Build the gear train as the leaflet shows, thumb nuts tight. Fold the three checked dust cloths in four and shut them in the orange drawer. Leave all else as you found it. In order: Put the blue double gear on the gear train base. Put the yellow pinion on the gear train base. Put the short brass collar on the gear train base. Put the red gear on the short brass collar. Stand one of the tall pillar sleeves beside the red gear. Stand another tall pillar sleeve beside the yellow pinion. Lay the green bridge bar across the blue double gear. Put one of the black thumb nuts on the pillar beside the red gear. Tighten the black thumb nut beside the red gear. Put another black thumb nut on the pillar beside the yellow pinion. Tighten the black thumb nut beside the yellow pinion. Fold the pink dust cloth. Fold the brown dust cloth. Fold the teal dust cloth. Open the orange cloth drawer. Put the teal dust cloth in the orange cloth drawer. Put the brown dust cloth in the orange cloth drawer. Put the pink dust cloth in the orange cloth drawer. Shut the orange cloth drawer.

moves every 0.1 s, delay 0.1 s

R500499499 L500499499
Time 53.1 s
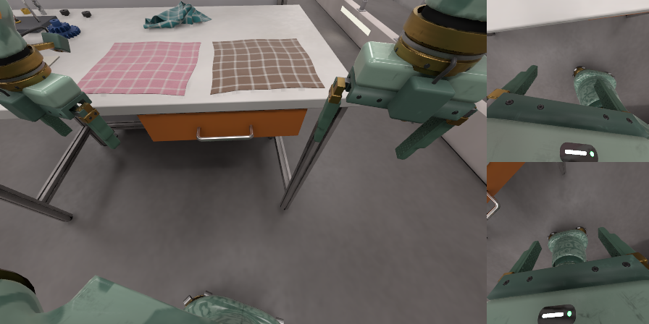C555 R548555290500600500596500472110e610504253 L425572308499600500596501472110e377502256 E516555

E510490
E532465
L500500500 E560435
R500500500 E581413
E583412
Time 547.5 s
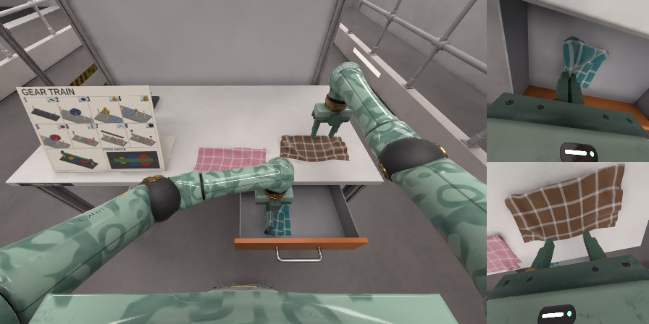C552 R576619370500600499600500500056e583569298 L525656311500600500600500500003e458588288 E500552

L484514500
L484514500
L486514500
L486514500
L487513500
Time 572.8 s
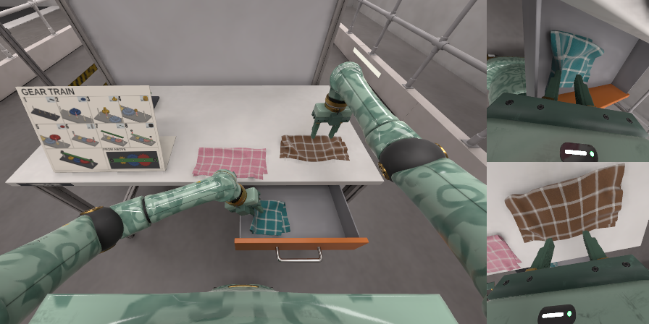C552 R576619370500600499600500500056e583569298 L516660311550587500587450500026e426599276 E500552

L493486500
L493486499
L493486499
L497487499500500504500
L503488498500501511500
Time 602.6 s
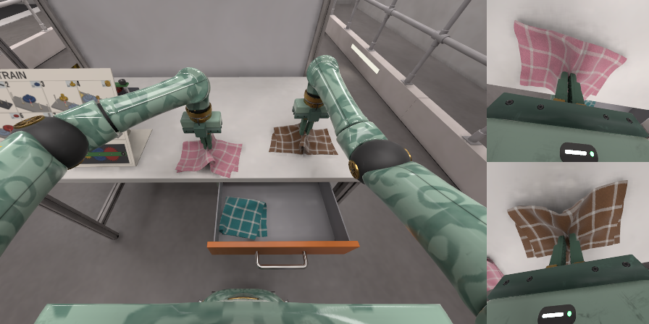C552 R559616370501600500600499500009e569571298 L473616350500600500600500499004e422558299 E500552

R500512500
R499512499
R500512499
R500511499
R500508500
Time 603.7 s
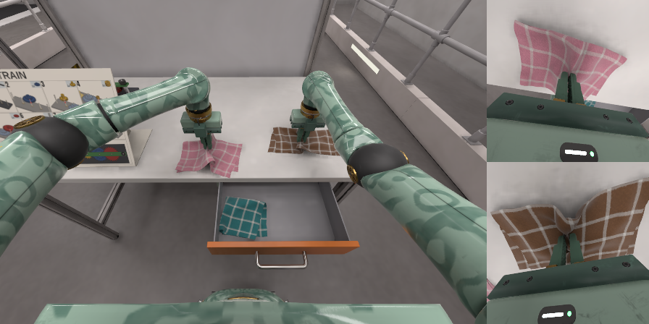C552 R558624370501600500600499500009e568572298 L473616350500600500600500499004e422558299 E500552

hold
hold
hold
hold
hold
R500500499500500500522
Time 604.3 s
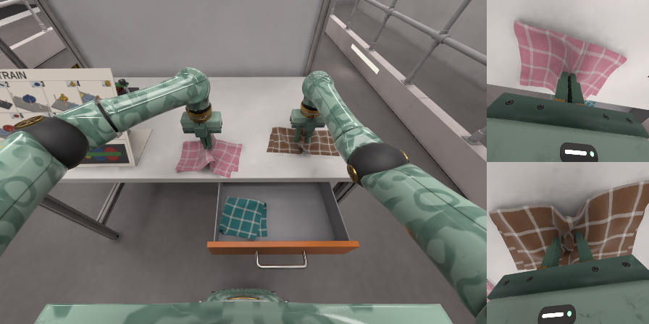C552 R559625370501600500600499500030e568572298 L473616350500600500600500499004e422558299 E500552

hold
hold
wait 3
R499500499500500500522
hold
hold
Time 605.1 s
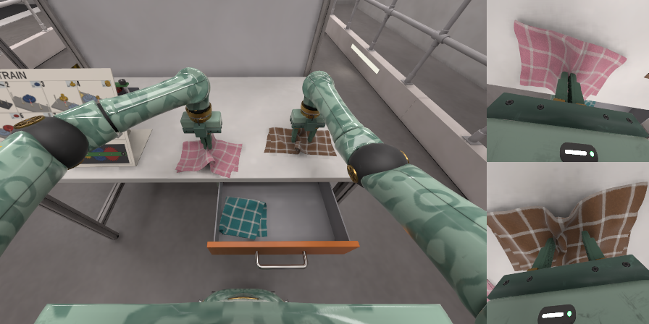C552 R558624370500600501600500500071e568572297 L473616350500600500600500499004e422558299 E500552

hold
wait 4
R500502500
hold
R500502499
hold
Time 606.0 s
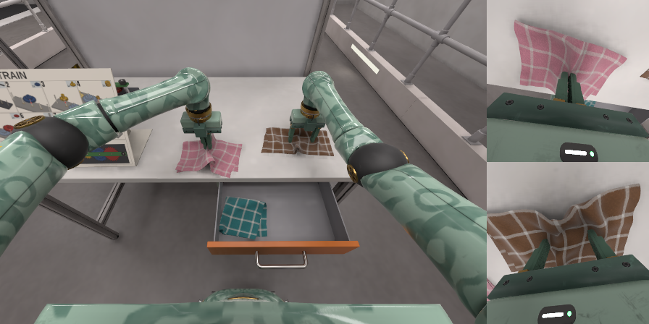C552 R558625370500600501600500500074e568572298 L473616350500600500600500499004e422558299 E500552

hold
R500502499500500500497
hold
R501502499499500499497
hold
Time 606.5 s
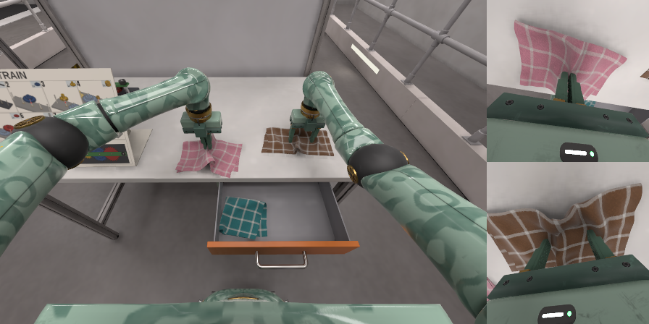C552 R558625370499600501600501500068e568572298 L473616350500600500600500499004e422558299 E500552

R501502499500500499497
hold
R502502499500501499497
hold
R501502500500500499497
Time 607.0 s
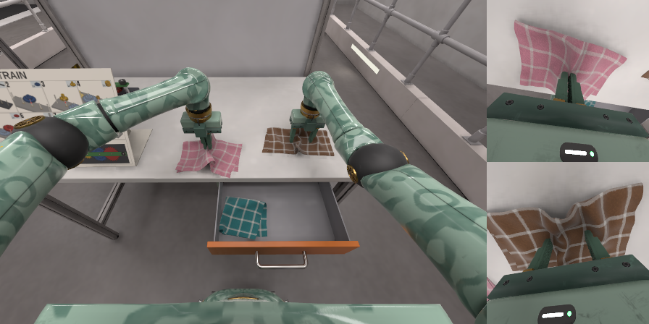C552 R558625370500600500600500499062e568572298 L473616350500600500600500499004e422558299 E500552

hold
R502502499500500499497
hold
R501502499499500499497
R501502499
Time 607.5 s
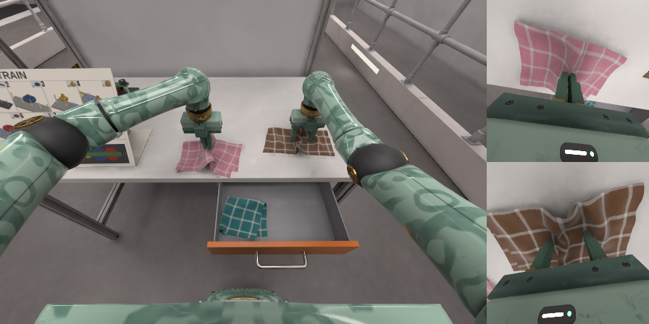C552 R558625370500600501600500500054e568572298 L473616350500600500600500499004e422558299 E500552

R501502499500500500497
hold
R502502499500500499497
hold
R501502499500501499497
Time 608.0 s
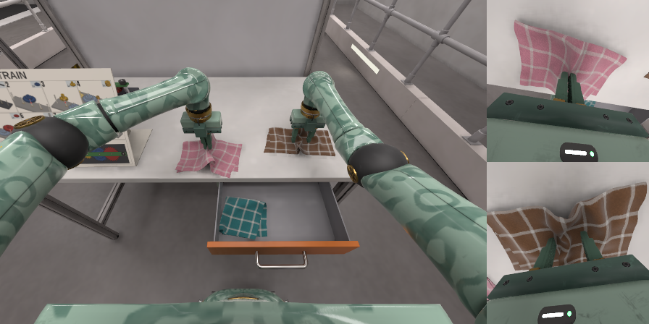C552 R558625370500600500600500500048e568572298 L473616350500600500600500499004e422558299 E500552

hold
R501502499500500499497
hold
R501502500499500499497
hold
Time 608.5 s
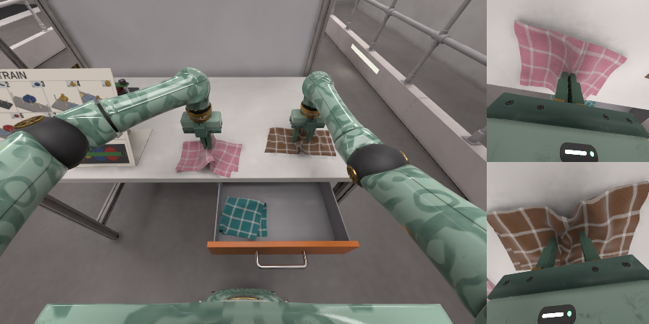C552 R558625370500600501600500500040e568572298 L473616350500600500600500499004e422558299 E500552

R501502499500500500497
hold
R502502499500500499497
hold
R501502499500500499497
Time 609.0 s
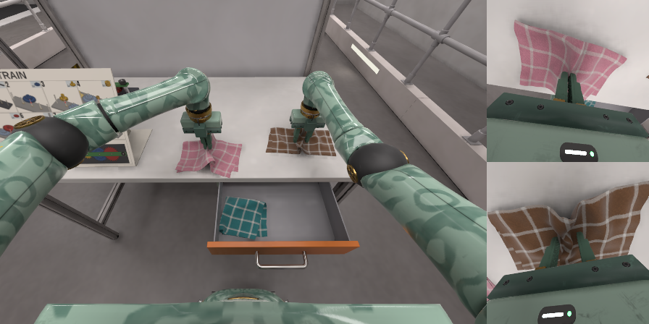C552 R558625370500600500600500500034e568572298 L473616350500600500600500499004e422558299 E500552

hold
R501502499500501500497
hold
R501502499500500500497
hold
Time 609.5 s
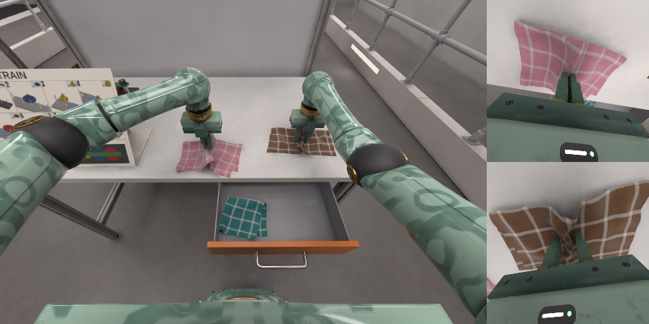C552 R558625370500600501600500499025e568572298 L473616350500600500600500499004e422558299 E500552

R501502499499500499497
hold
R501502500500500499497
R501502500500500500500
R502502499500500500497
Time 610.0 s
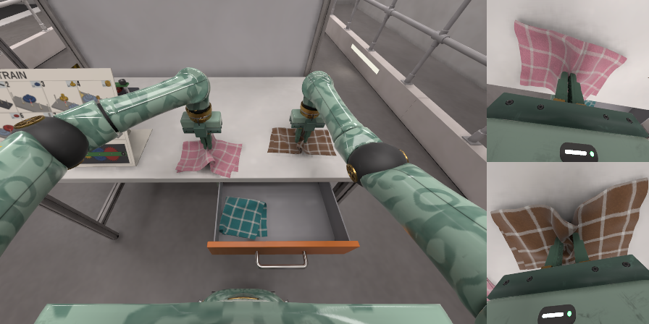C552 R558625370500600500600500500020e568571298 L473616350500600500600500499004e422558299 E500552

hold
R501502499500501500497
hold
R501502499500500500497
hold
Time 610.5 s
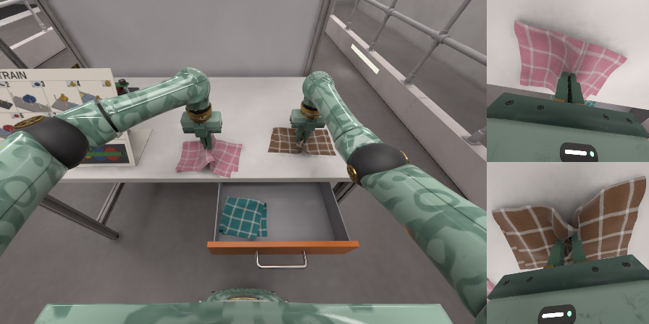C552 R558625370500600500600500499013e568572298 L473616350500600500600500499004e422558299 E500552

R500502499500500499497
hold
hold
hold
hold
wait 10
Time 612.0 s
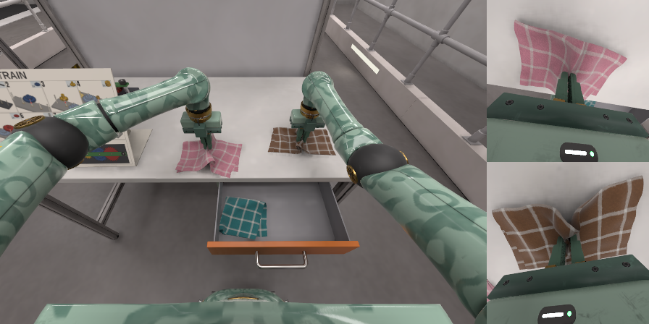C552 R558625370501600501600499500011e568572298 L473616350500600500600500499004e422558299 E500552

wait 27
R500502499499500501494
R500502499499500501494
R500502500500500500495
hold
hold
hold
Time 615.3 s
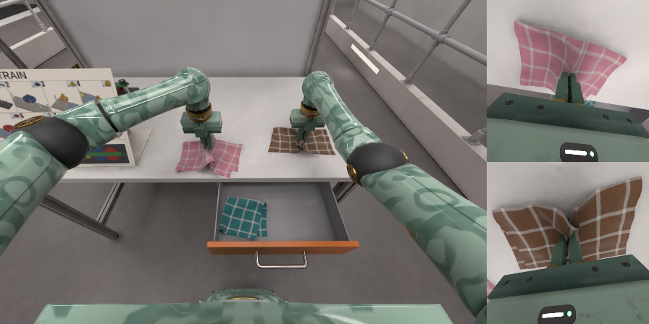C552 R558625370501600501600499500007e568572298 L473616350500600500600500499004e422558299 E500552

hold
R500497499 L500494500
R501491499 L500489500
R501486499 L500486499
R501485499 L500486499
R500485499 L500486499
R500485499 L501487499
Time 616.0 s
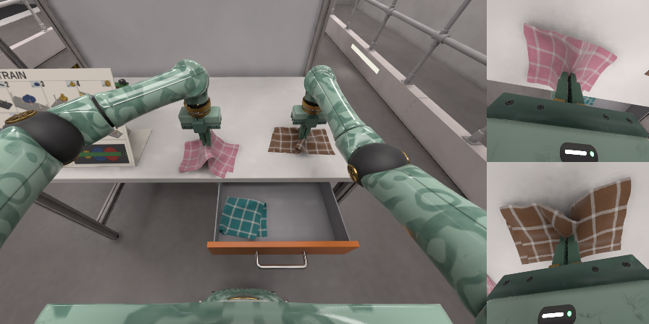C552 R559619370500600500600500500003e569572298 L473611350500600500600500500004e421554300 E500552

R500485500 L501487500
R500486500 L500487500
R500490499 L500492499
R500496499
L500499499
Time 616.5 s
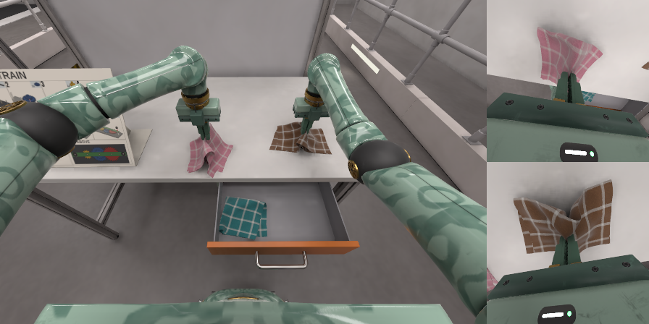C552 R559613370500600500600500500003e568571298 L473605350500600500600500500004e421552300 E500552

L500499500
hold
hold
R500493499 L500494499
R500487499 L500488499
R499484499 L500485498
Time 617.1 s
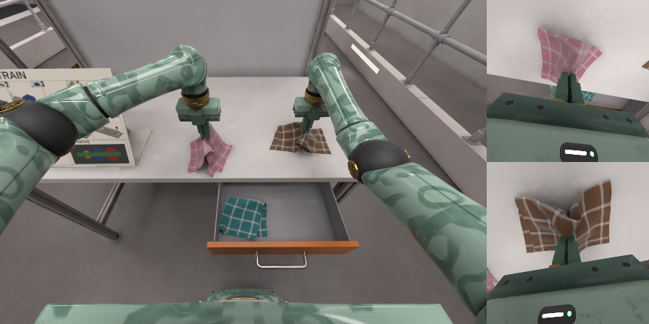C552 R559612369500600500600500500003e568570298 L473604350500600500600500500004e421550300 E500552

R499484499 L500486498
R499484499 L500486499
R500486499 L500487499
R500491499 L500492499
hold
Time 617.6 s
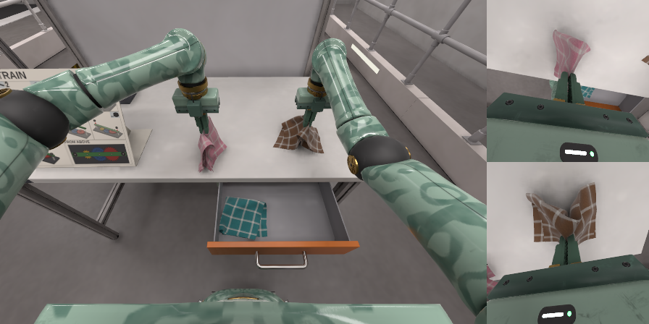C552 R559604369500600500600500500003e567568299 L473597350500600500600500500004e421546301 E500552

hold
hold
hold
hold
hold
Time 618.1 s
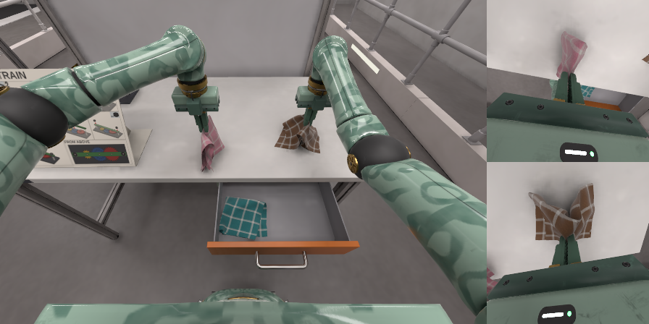C552 R559604369500600500600500500003e567568299 L473597350500600500600500500004e421546301 E500552

hold
hold
L500499499
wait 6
R500489497e502499501 L500494499
R499478494e500498501 L500489498
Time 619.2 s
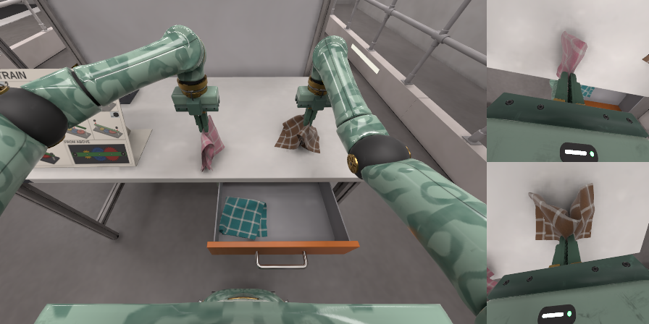C552 R558604369500600500600500500003e567568299 L473597350500600499600500500004e421546301 E500552

R500473493e498497501 L500485498
R500473494e505493502 L500485498
R500474495e523486502 L500486498
R500475494500501500500e532482503 L500487498
R501475492e530479502 L500486498
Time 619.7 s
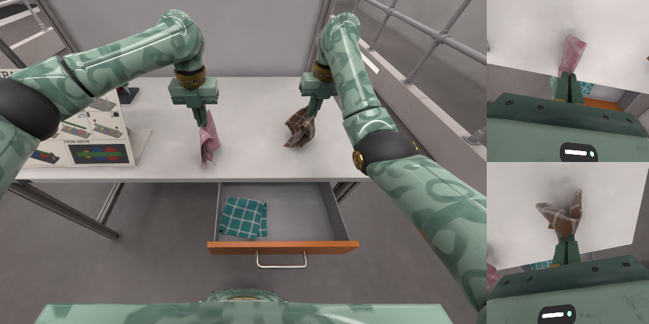C552 R558590366501600501600499500003e575563300 L474590349500600500600500500004e420541301 E500552

R501477492e523479502 L500487497
R500484495 L500491498
hold
hold
hold
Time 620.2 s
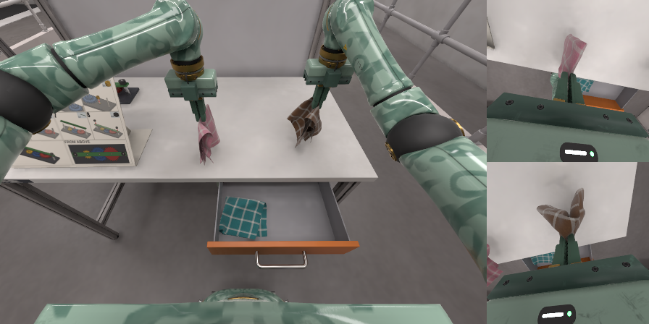C552 R558583364501600500600499499003e581557301 L474586348500600500600500500004e420539301 E500552

hold
hold
L500499500
hold
hold
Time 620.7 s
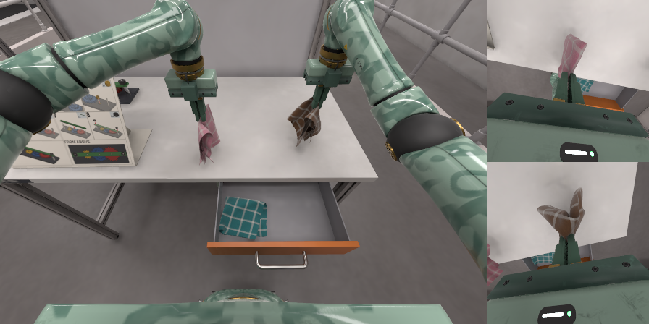C552 R558583364500600500600500499003e581557301 L474586349500600499600500500004e420539301 E500552

hold
hold
hold
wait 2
R492495485500500502500
R483492471501500504500e535493492
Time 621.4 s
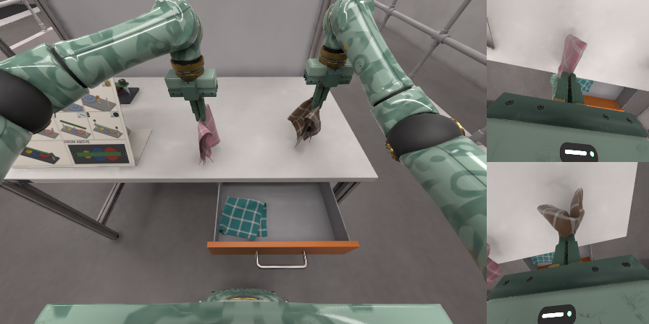C552 R558583363500600500600500499003e583557300 L474585349500600499600500500004e420539301 E500552

R479492463500500504500e538489490 L500499498501500500500
R478493462499499505500e531487491
R477493462499499505500e526486492
R477493463499500505500
R478498463499500505500
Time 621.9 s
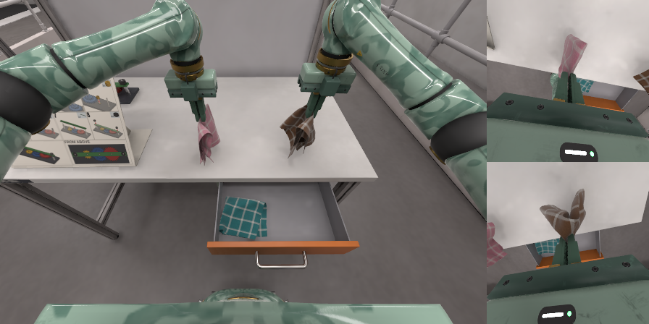C552 R547579345493600501600507500003e599552296 L473586348500600500600500500004e420539301 E500552

R478504465499500504500
R478507466499500504500
R477507466499500504500
R478508465499500504500e502511497
R478508465499500504500e500512497
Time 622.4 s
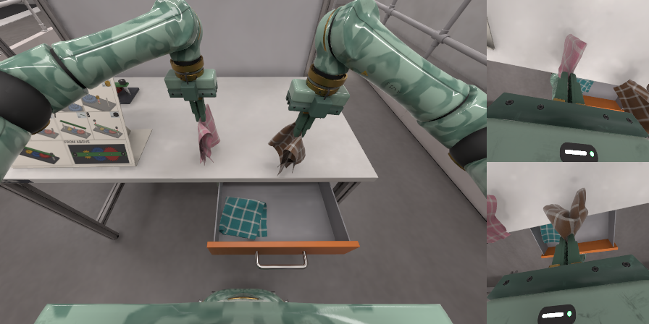C552 R536581327487599501599513500003e602555293 L473586348500600500600500500004e420539301 E500552

R478508466499500504500e498511498
R478507466499500504500e497510499
R477508465499500504500
R479510468500500504500 L500499500
R488521478
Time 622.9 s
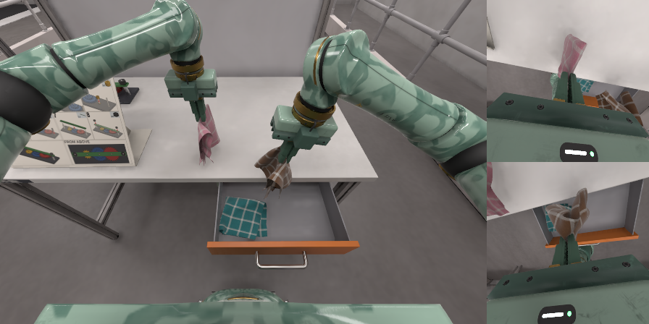C552 R525586309481598500598519500003e600560293 L473585348500600500600500500004e420539301 E500552

R498534488e501531488
R504541494e502537483
R504539496e502534482
R503524497
R501509498
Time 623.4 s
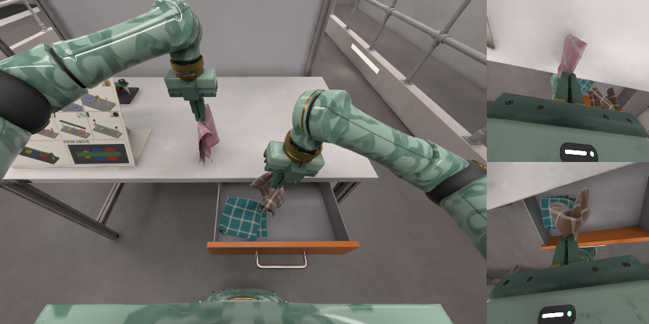C552 R524603304479598500598521500003e601575285 L473585348500600500600500500004e420539301 E500552

hold
hold
hold
hold
hold
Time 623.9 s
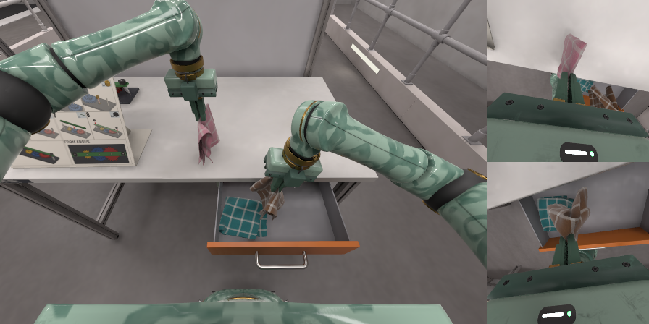C552 R524604304479598500598521500003e601575285 L473585348500600500600500500004e420539301 E500552

hold
hold
hold
hold
hold
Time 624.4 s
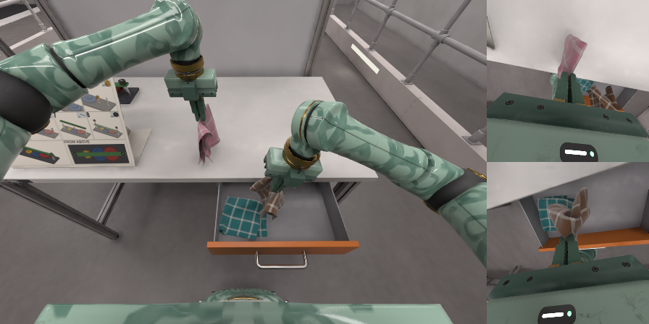C552 R524604304479598500598521500003e601575285 L473585348500600500600500500004e420539301 E500552

hold
hold
hold
hold
hold
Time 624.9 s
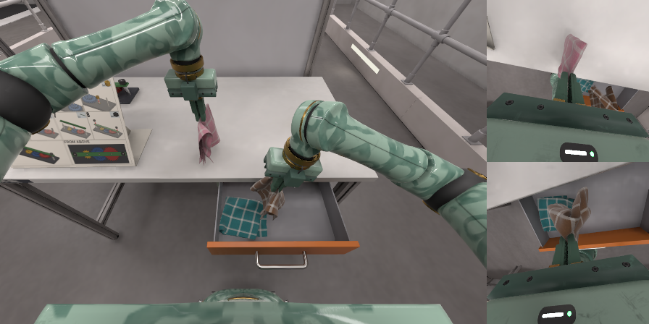C552 R524604304479598500598521500003e601575285 L473585348500600500600500500004e420539301 E500552

R500501499
R501510499500500505500
R502520499500500509500
R504525499500500511500
R504524499500500512500e509531465
R507519499500500510500e509524468
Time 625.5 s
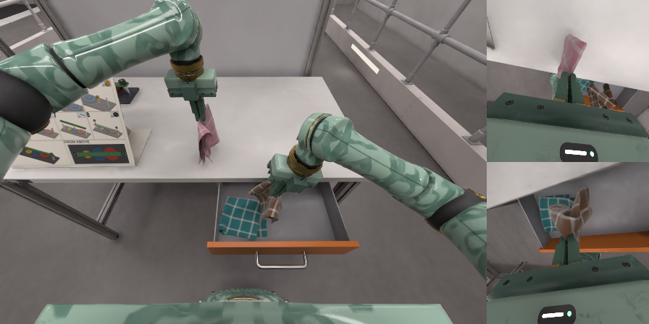C552 R525612304467594500594533500003e605587273 L473585348500600500600500500004e420539301 E500552

R510514499500500507500e510515473
R512510499501500506500
R512510499501500506500
R512510499500500506500
R512511499500500506500
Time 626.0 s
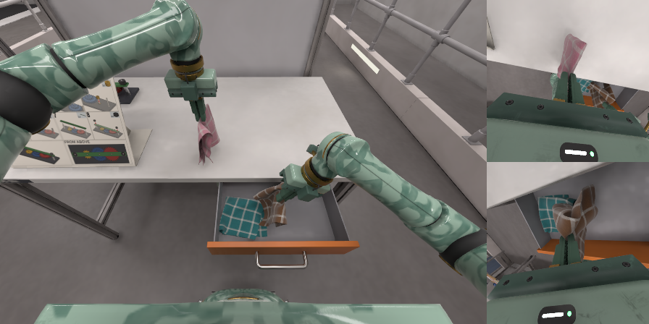C552 R530619304454589500589546500003e611593261 L473585349500600500600500500004e420539301 E500552

R512510499500500506500
R512510499500501505500
R513511499500501505500
R515513499500500504500
R516513499500500504500
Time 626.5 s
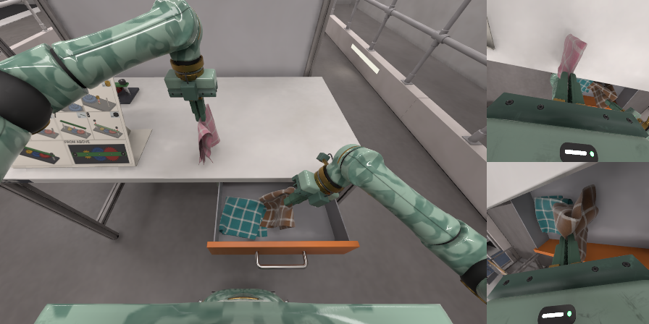C552 R537625304446584500584554500003e616594251 L473585348500600500600500500004e420539301 E500552

R516512499500500504500e505503483
R515512499500500504500
R514511499500500504500
R509507499
hold
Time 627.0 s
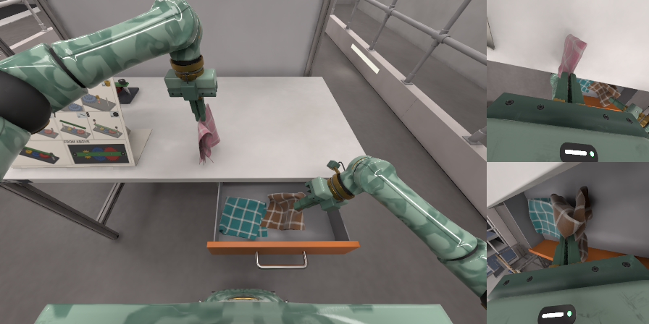C552 R545631304440580500580560500003e618594243 L473585348500600500600500500004e420539301 E500552

hold
hold
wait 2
R501499500
R506499500
R511499499
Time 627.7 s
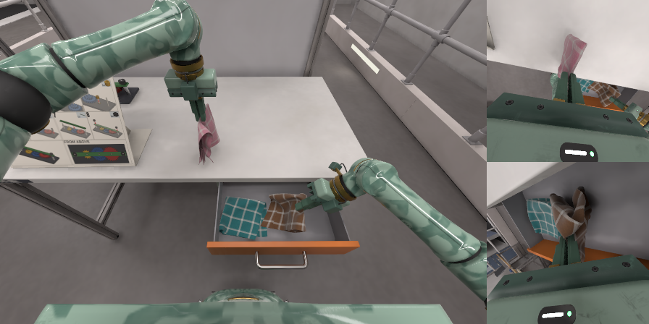C552 R546632304440580500580560500003e619594243 L473585348500600500600500500004e420539301 E500552

R514500498
R515500498
R515499499
R513499499
R508500499499500500500
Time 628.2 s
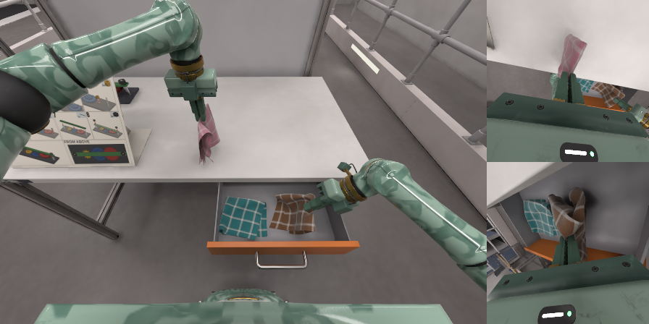C552 R553632304440580501580560500003e623590240 L473585348500600500600500500004e420539301 E500552

hold
hold
R500499500
hold
hold
hold
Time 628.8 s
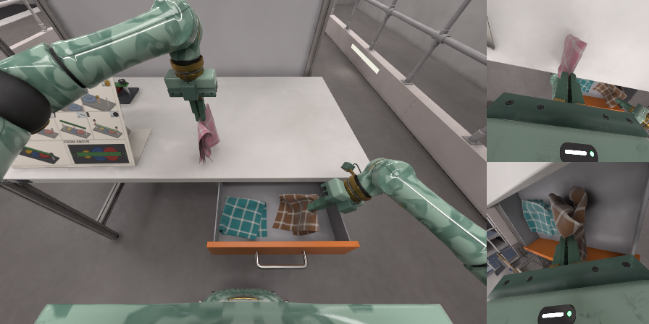C552 R554632304440580500580560499003e623590240 L473585348500600500600500500004e420539301 E500552

R503504499500500499500
R507508499501500498500
R509510499501500498500
R509509499500500498500
R509509499500500498500e498503497
R508509499500500497500
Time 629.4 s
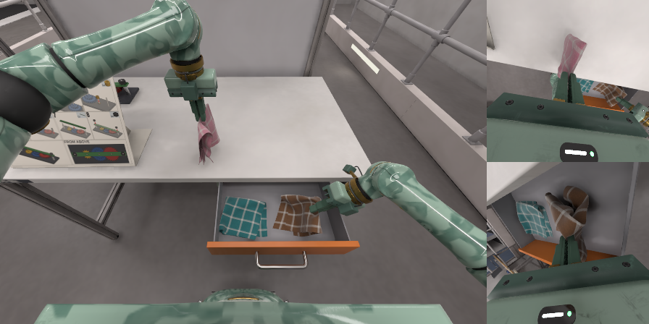C552 R558636304442582500582558500003e623590238 L473585348500600500600500500004e420539301 E500552

R507509499500500496500
R507508500500500495500
R506508500500500495500
R506508499500500495500
R506508499500500495500
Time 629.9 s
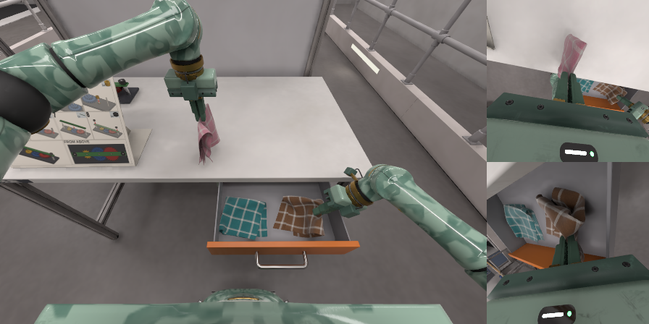C552 R562641304449586500586551500003e623591238 L473585348500600500600500500004e420539301 E500552

R506508499500500496500
R504505500
R501501499500500499500
R500499500
hold
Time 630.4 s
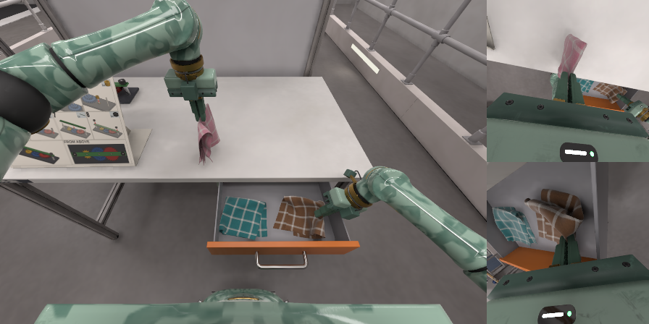C552 R564643304453588500588547499003e623591239 L473585348500600500600500500004e420539301 E500552

hold
hold
R500500499500499500515
hold
hold
hold
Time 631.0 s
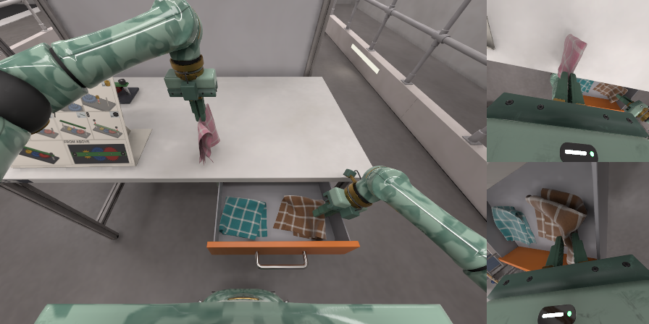C552 R564643304453588500588547500018e623591239 L473585348500600500600500500004e420539301 E500552

R501496500
R503490500
R506486500
R507485500
R506485500
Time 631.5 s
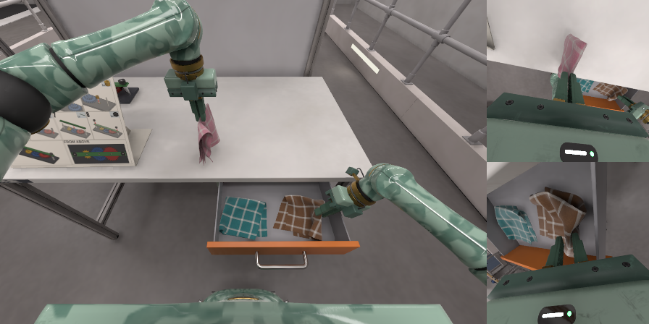C552 R565639304453588500588547500018e625588239 L473585348500600500600500500004e420539301 E500552

R506484500
R501485499500500497500
R492486498500500491500
R484486498500500487500
R481485498501500486500
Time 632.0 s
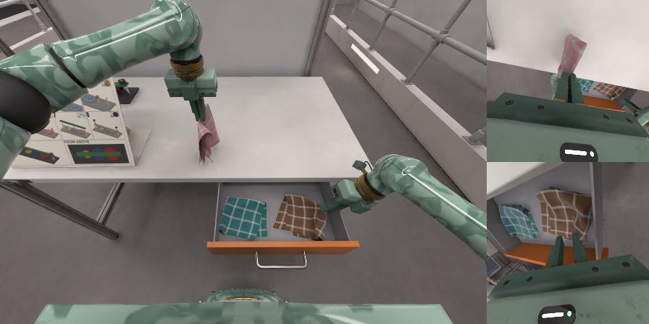C552 R565632303461592500592539500018e627584244 L473585348500600500600500500004e420539301 E500552

R481485498501500486500
R482485497500500486500
R486488498500500489500
hold
R499498500
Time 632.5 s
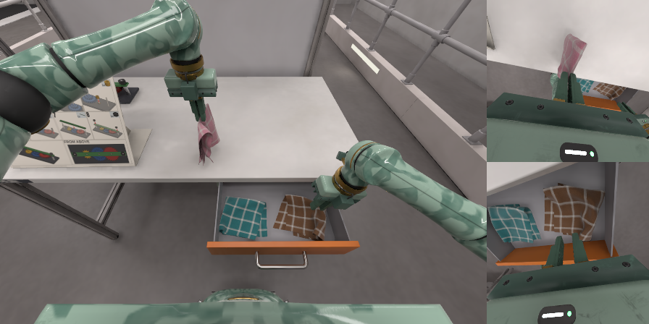C552 R556625302482598501598518500018e622584256 L473585348500600500600500500004e420539301 E500552

hold
R500499500500500500500
hold
hold
hold
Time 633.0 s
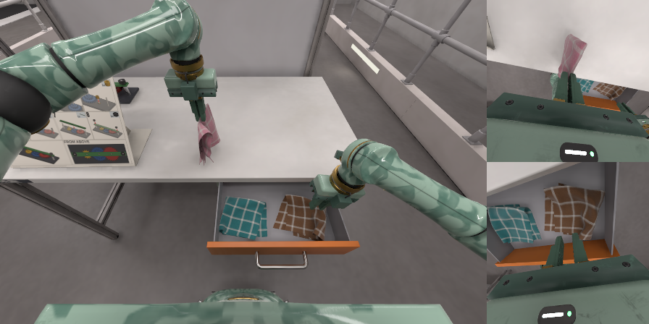C552 R556625302482598500598518500018e622584257 L473585348500600500600500500004e420539301 E500552

hold
hold
hold
hold
hold
R489509494498507497538
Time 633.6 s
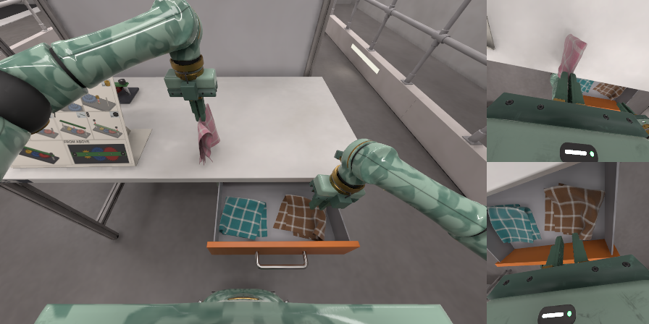C552 R556625302482598500598518500018e622584257 L473585348500600500600500500004e420539301 E500552

R479518488495514494500e481515510
R473522485494517493500
R473522485494517493500
R474521485494517493500
R476521486495516493500
